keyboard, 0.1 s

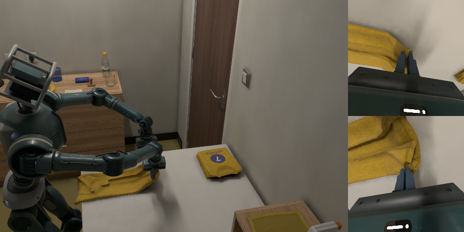R -69 1207 1411, -6 98 21, 97 0 23, 2. L -107 1211 1560, 5 98 -20, 97 0 24, 8. Base. Camera 2077, 2 51 86, 100 -3 0

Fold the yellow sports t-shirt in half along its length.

R> a5 r9 s1 x1 L> a5 r9 s2 x1
